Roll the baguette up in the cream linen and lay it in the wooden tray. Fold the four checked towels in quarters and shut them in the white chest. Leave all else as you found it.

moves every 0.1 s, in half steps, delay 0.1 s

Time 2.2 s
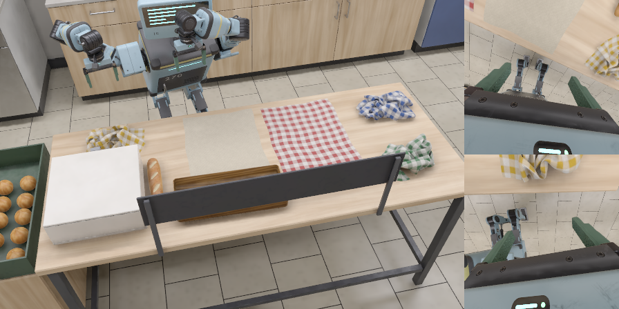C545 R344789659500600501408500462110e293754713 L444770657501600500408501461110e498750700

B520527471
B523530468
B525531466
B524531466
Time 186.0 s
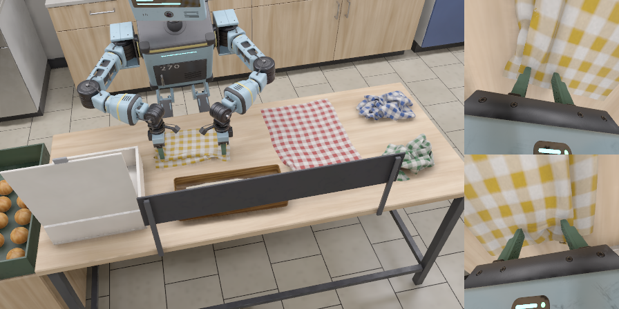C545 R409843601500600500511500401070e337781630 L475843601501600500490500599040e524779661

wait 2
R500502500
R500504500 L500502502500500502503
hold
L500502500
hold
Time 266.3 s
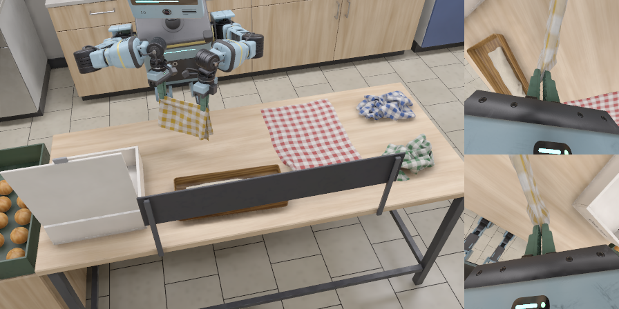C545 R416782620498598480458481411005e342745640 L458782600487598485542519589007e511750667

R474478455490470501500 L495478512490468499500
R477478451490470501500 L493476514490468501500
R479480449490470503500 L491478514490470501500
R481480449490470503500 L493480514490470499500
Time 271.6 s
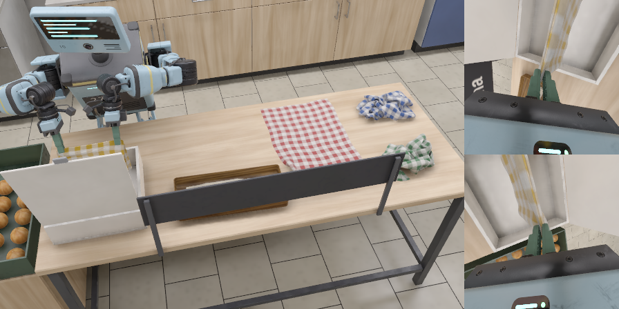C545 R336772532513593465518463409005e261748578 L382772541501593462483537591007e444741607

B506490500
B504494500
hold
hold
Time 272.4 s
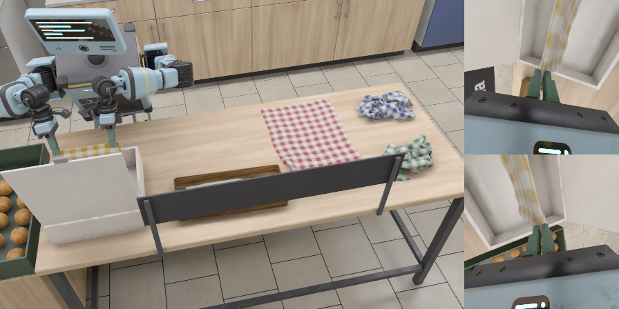C545 R333772530513593465518463409005e257748575 L379772538500592462483538591007e441741603

hold
hold
hold
R501504490498500500500 L500504492498500500500
R501510480 L501510480498500498500
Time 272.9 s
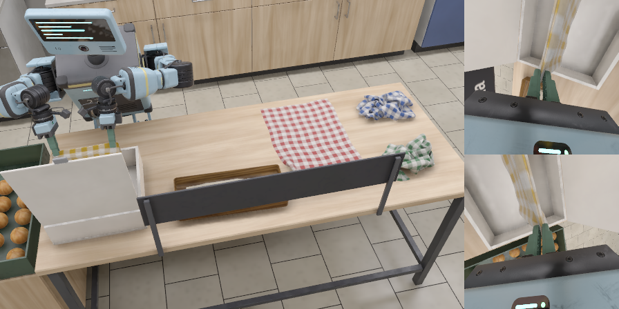C545 R333772529513593465518463409005e257748575 L379772538500592462483538591007e441741603

R500520466498502502500 L506520466498498496500
R501530452496502502500 L507528452
R503536442496502502500 L507534442498498496500
R501540436 L505538438
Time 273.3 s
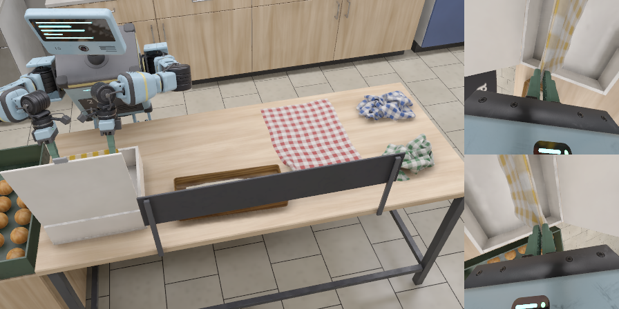C545 R334775523513592463518461410005e259750573 L379775532501592461482539590007e438743601

R501542436496502502500 L507540438496500496500
R503542440e521516491 L507542440e473520483
R503538450496502502500 L509538450496498496500
R502536458496504502500 L508536460
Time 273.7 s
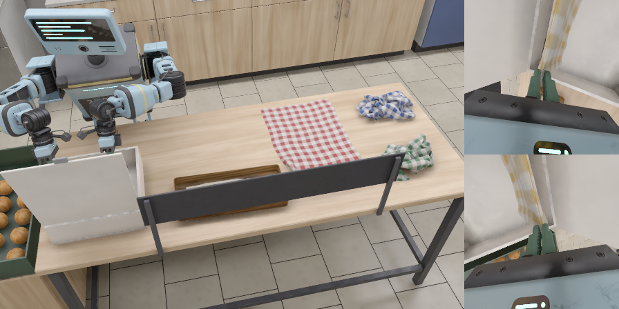C545 R335784510512591461518460410005e263754570 L380784519503591459483541590007e432748597

R502536468 L506534470
R501532476 L507532476
R501532480 L507532480
R501532484498502502500 L507532482500498496500
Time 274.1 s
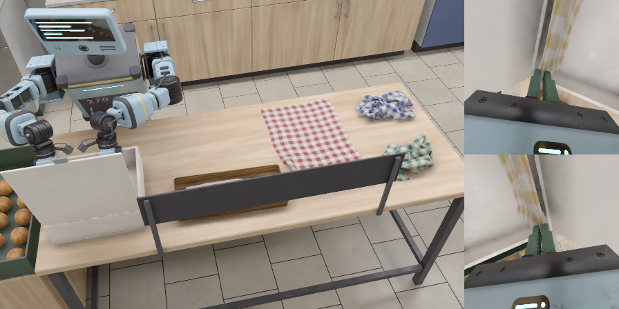C545 R336791503512591460518458411005e267758569 L381791512504591458482542589007e429752594

R501532486 L505532486
R499530486 L505528488
R501526490 L507524490
R500522494500502502500 L506522494500500496500
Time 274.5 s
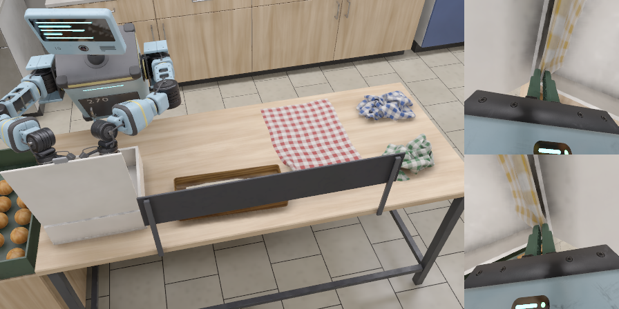C545 R336797501511591459518458411005e268761568 L381797509505591458482542589007e427756593

R498518502 L504518502
R495516510500502502500 L501514510
R493512518500502504500 L499512518502498498500
R493510526 L499510526
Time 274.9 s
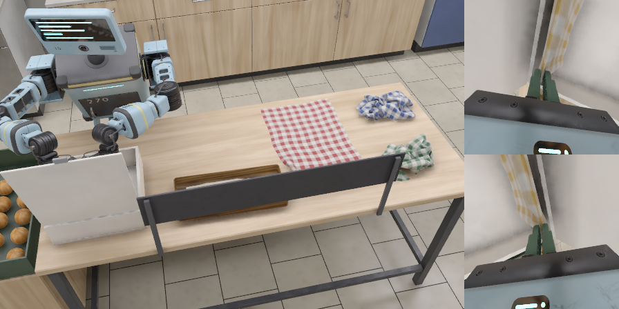C545 R336801500510591459518458411005e267763568 L382801509506591458483542589007e428758593

R492512530502504502500e480496505 L496510530502500496500e516492507
R490514530 L496510530502500496500e516494507
R492512530502502502500 L498512530504500498500e516500505
R492516530504502502500 L496514530e516500505
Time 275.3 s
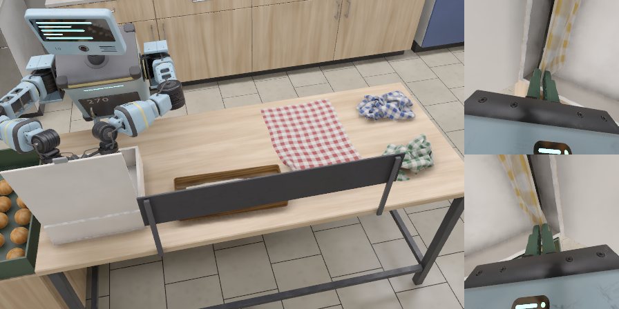C545 R335803507508591460518459411005e264762569 L380803516507591459483541589007e431757594

R492520532 L496518532504500498500e514500505
R490518534504500500500 L496518532504500498500
R490522534504500502500 L496520534504500500500
R492522534504502502500 L496520534504498500500
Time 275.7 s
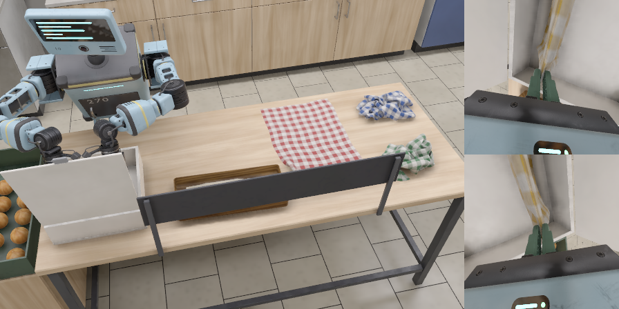C545 R333807513508592462518461410005e260764570 L379807522507592462483539590007e434757595

R492528536 L498526536
R492532536504502500500 L496532536504500498500
R490536536 L494536536
R490540536504502502500 L496540536504500498500
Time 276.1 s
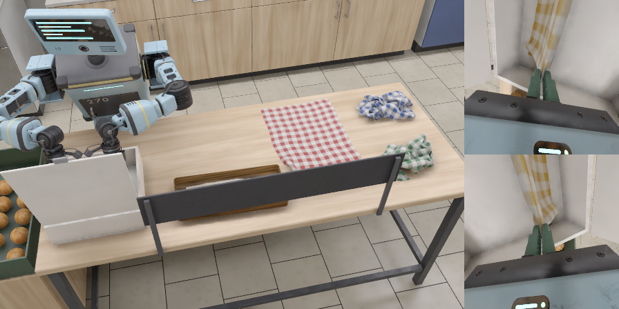C545 R332812521507593464518463409005e256766571 L378812530506593464482537591007e438759596

R492540536504502502500 L496540534504500500500
R492540534504502500500 L496540534504500500500e506510500
R492540532 L496540532504500498500
R492540532502500502500 L496538530
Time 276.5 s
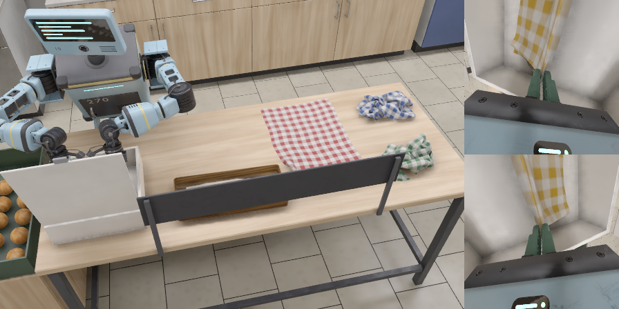C545 R331820528507594466518465408005e252770572 L376820537506594466482535592007e440762596

R492540530e490512503 L496538530
R492538528502502500500e492510504 L496536528502500500500
R492536528504502500500 L497534526
R493530524 L497530522502500498500
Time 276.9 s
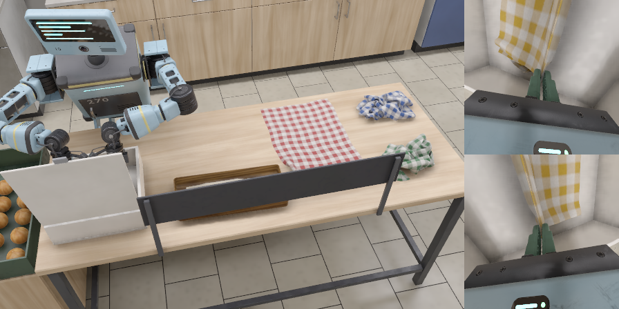C545 R329828535507594467519466408005e250773573 L375828544506594467482534592007e441766596

R493528524 L499526522504500498500
R495524522 L499522522
R495520522502502502500 L499520522
R495518520 L499518518
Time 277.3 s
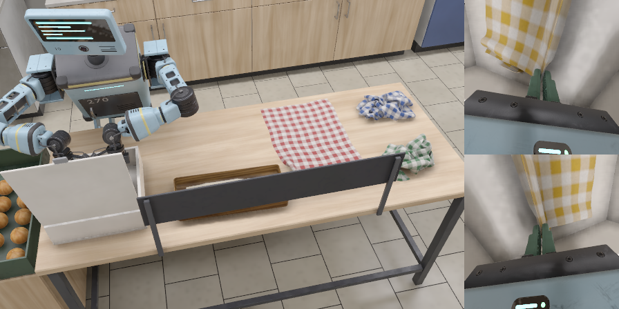C545 R328833539507594468518467407005e248775573 L374833549506595468481532593007e442768596

R495514516502502500500 L499514514502500498500
R495510510 L499510510
R498506506
R498504502502500502500
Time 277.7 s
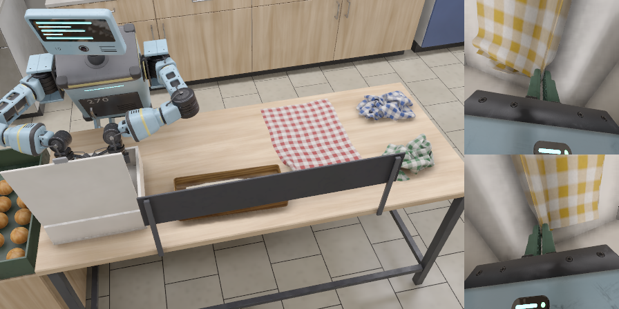C545 R328836543507595469518468407005e247777574 L373836552506595469481531593007e442770596

hold
hold
R498502500500502500500
R500502502500502500515 L502502500502500500513
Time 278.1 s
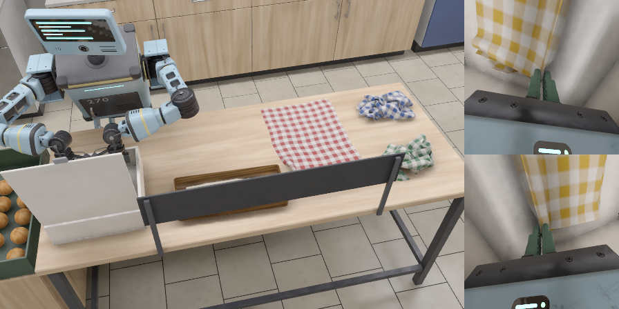C545 R328836543506595470519469407005e247777574 L373836552506595469481531593007e442770596

hold
R500500500
R500500500
R500500500500500500520 L500500500500502498520
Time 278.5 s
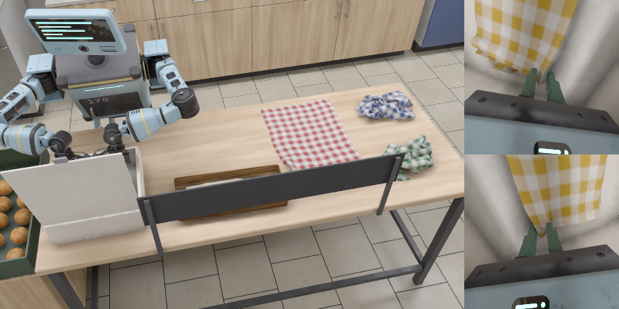C545 R327836543506595470518469407020e247777574 L374836552505595470481531593020e443770596

L500498500
R500498500500500500526 L500496500500500500526
R500496500 L500496500
R500492500 L500494500
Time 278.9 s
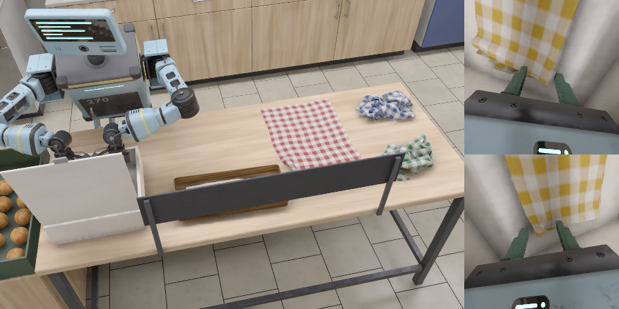C545 R327836543506595470518469407054e247777574 L374836552506595470482531593054e442770596

R500484502 L500486502
R500476504 L500474504
R500464506 L500462504e498474502
R500454504 L498454504e502470504
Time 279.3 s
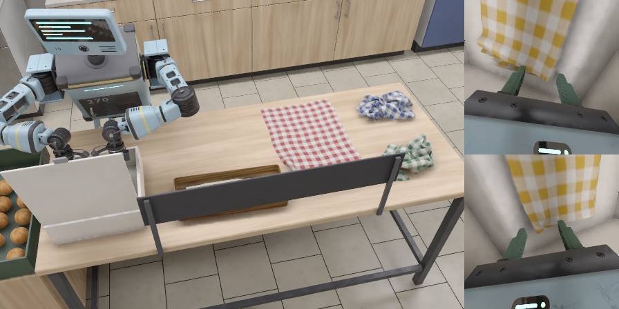C545 R327832544506595470518469407060e247775574 L374832553506595470482531593060e443768597

R500446502 L500446502498500500500e500470504
R498438500498500500500e502484500 L502438500e502466506
R498428498e498460504 L502428498e502462508
R496418498498500500500e498448506 L502418498498500500500e501458510
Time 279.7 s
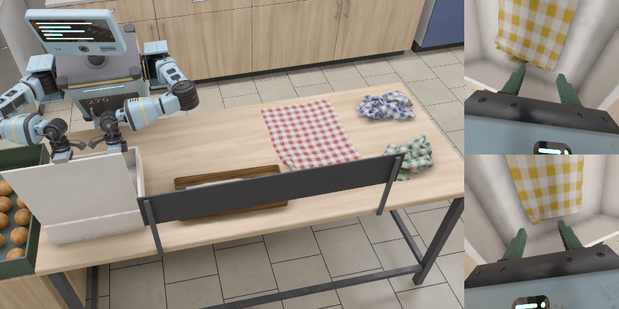C545 R327820544506595469518469407060e247771574 L374819553506595469482531593060e443761598

R498410496e500450506 L504412498e499452512
R496418498498500500500e500464506 L504416500
R498422498e500466506 L504420498498500500500
R498432498e504470504 L504432498
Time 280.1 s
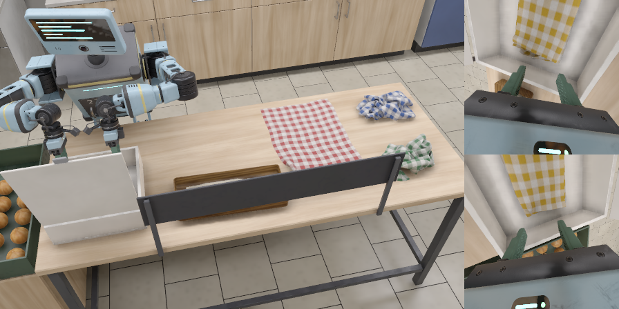C545 R326801543506594468518467407060e247761575 L374801553506595468482533593060e443752600

R498448496498500500500e504474504 L502450498498500498500
R498468498 L502468498
R498486500 L500486498498500500500
hold
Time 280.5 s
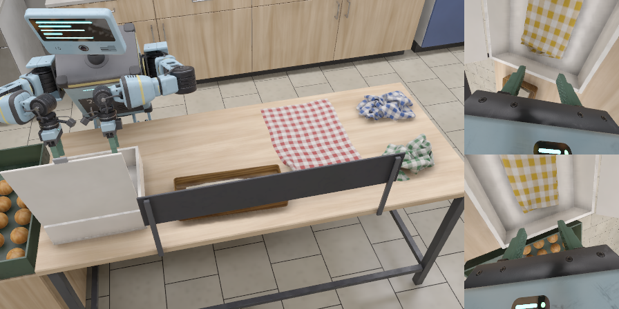C545 R326791543506594467518466408060e247755576 L375791552507594467482534592060e443746602

hold
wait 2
B500502500
B499503500
B499505500
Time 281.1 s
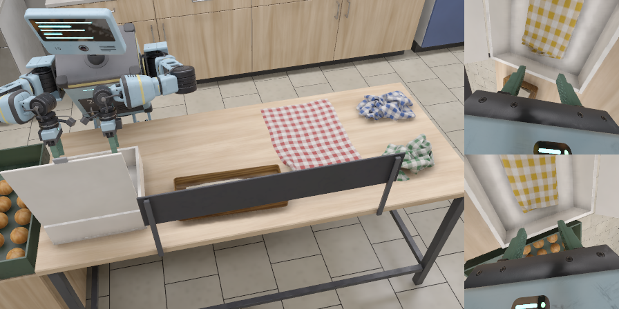C545 R326791543506594467518466408060e248755576 L375791552507594466482534592060e443746602

B498507500
B498508500
R502500500 B498510500
B498512500
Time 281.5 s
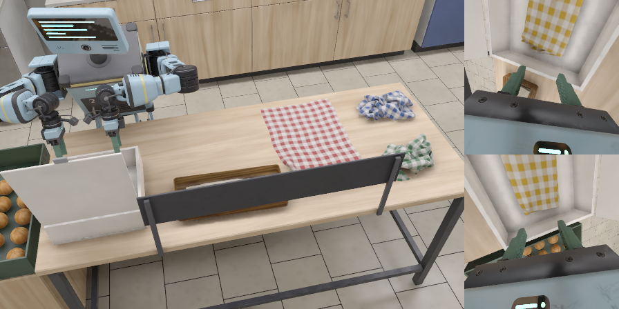C545 R329791544506594467518466408060e250755578 L378791553507594466482534592060e446746603

B497514500
B497515500
B496516500
B496518500
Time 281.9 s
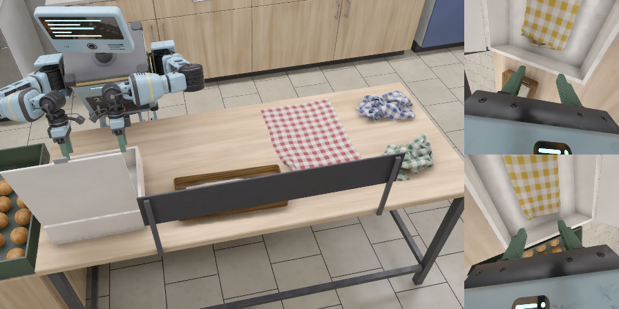C545 R334791546506594467518466408060e256755580 L383791556507594466482534592060e451746606

B496519500
B495521500
B495522500
B495524500
